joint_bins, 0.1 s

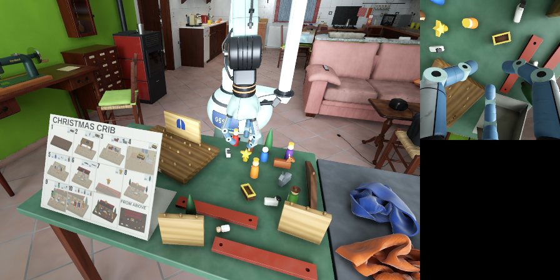R joints -28 23 111 2 45 20, 380 221 210, -9 3 -100, 99 10 -9, 42, tips 0 -29 147, 25 14 146, -25 15 147. Torso joints 311. Base. Camera 899 433 559, -71 -45 -54, -54 84 0

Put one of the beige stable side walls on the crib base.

121 139 111 128 134 134 76 128 128 128 128 128 128 128 128 128 128 128 128 128
